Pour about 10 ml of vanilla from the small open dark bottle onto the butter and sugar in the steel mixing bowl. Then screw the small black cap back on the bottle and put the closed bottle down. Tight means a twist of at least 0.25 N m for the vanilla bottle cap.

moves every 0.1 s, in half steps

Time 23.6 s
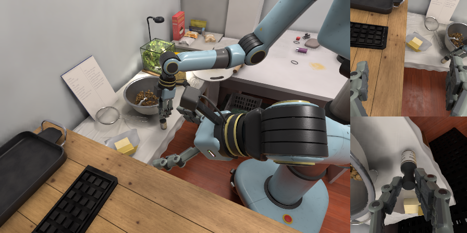C545 R480649395479597487551500414020e569593422 L495583311430556544543484589104e601589308

R502510499
R501514502
R501516502
R503518500
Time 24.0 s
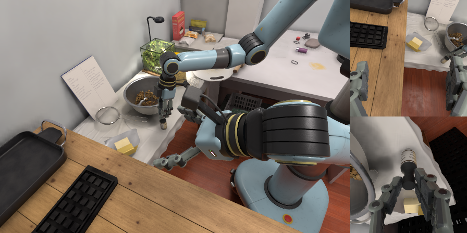C545 R480649395479597487551500414020e569593422 L495583311430556544543484589104e601589308

hold
hold
R503510500
R503504500
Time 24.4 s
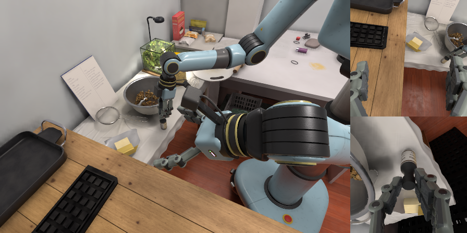C545 R480649395479597487551500414020e569593422 L495583311430556544543484589104e601589308

R503500500
R503498500
hold
hold
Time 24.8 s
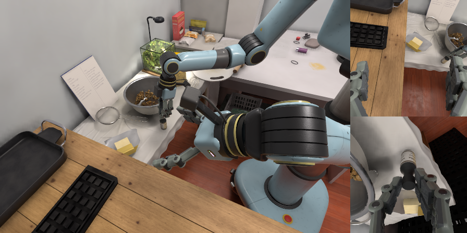C545 R481649395479597487551500414020e569594422 L495583311430556544543484589104e601589308

hold
R500494500
R501490502
hold
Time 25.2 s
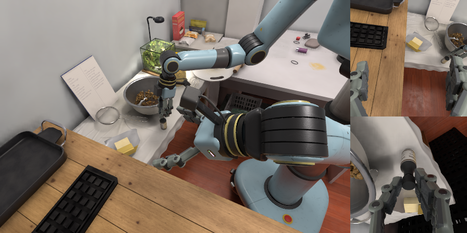C545 R481648395479597487551500414020e569594422 L495583311430556544543484589104e601589308

hold
R500504500
R500506500
hold
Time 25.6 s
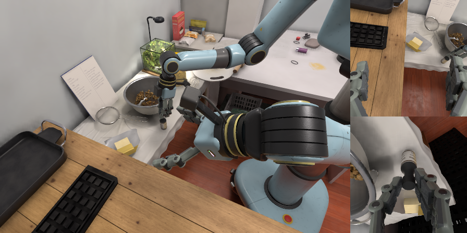C545 R481648395479597487551500414020e569593422 L495583311430556544543484589104e601589308

hold
hold
hold
R502500499
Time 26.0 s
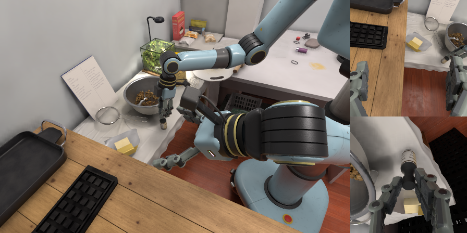C545 R481648395479597487551500414020e569594422 L495583311430556544543484589104e601589308

hold
R502502499
R500504500
R500506500
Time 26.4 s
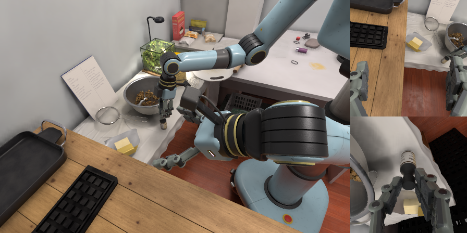C545 R481649395479597487551500414020e569594422 L495583311430556544543484589104e601589308

R500506500
R502506499
R503506500
R501506502
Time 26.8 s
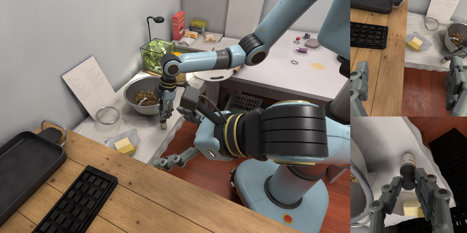C545 R481651395479597487551500414020e569594421 L495583311430556544543484589104e601589308

hold
R500502500
hold
hold
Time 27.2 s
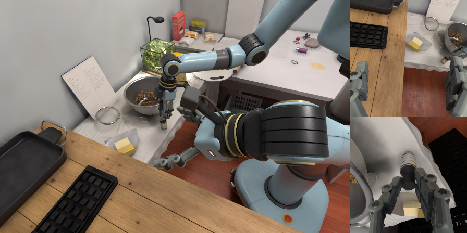C545 R481651395479597487551500414020e569594421 L495583311430556544543484589104e601589308

R500506500
R500510500500504500500
R500510500500528500500
R500510500500556500500
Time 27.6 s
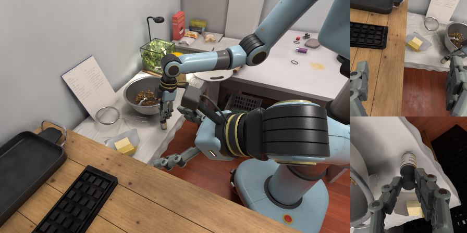C545 R481651395478597490541500409020e570594421 L495583311430556544543484589104e601589308

R500510500500572500500
R500510500500574500500
R500510500500574500500
R500510500500576500500
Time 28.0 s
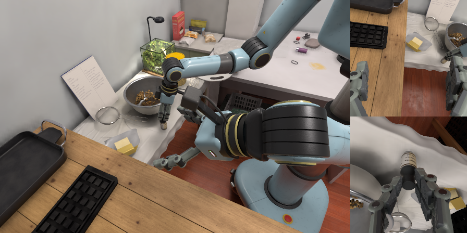C545 R481651394476597502491499400020e571594416 L495583311430556544543484589104e601589308

R500510500500576500500
R501510502500576500500
R501510502500574500500
R501510502499574498500
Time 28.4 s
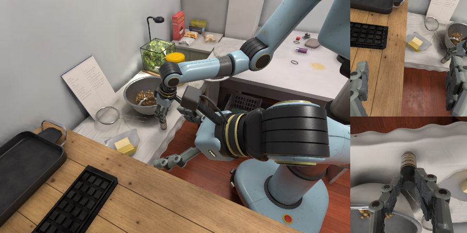C545 R481651394480597513442499418020e568592410 L495583311430556544543484589104e601589308

R501510502500576497500
R501510502502576499500
R501510502500576500500
R501510502500574500500
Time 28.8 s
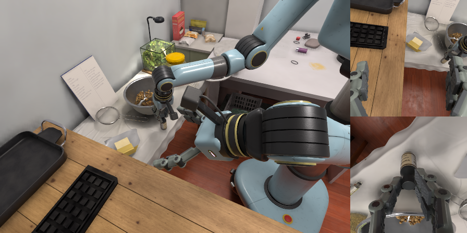C545 R480651394489597521409499458020e562588406 L495583311430556544543484589104e601589308

R502510503500574500500
R502510503500574500500
R502510503500576500500
R502510503499576498500
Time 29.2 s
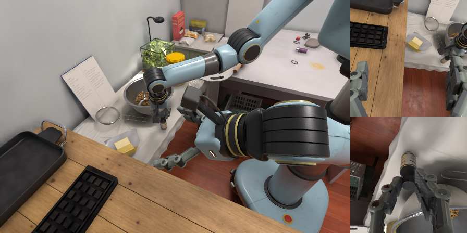C545 R480651394501597524400499509020e555581403 L495583311430556544543484589104e601589308

R502510503499576498500
R502508503499570498500
R502500503502546499500
R505490504
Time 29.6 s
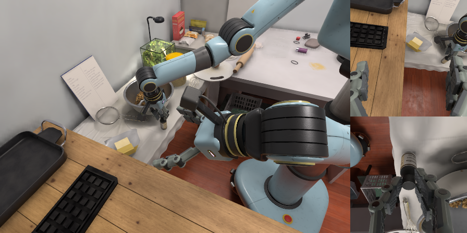C545 R480651394511597521411500546020e547572402 L495583311430556544543484589104e601589308

R504474502500504500500
R503466500
R500476500
R501490502
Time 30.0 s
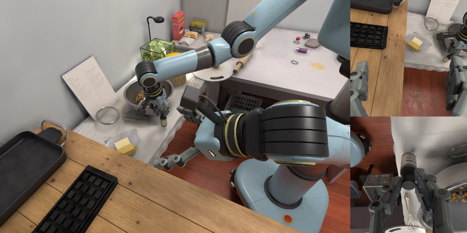C545 R480646394511597521412500547020e549575403 L495583311430556544543484589104e601589308

hold
R500498500
hold
hold
